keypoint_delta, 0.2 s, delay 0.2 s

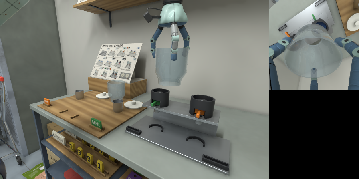R 126 6 486, 6 100 7, 9 -7 99, 103, tips 0 -61 147, 51 29 146, -52 29 147. Base. Camera 311, 0 26 96, 100 0 0

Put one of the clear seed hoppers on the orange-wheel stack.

R500500499501498516498500486t500517500i478488498m522489499 B499440500
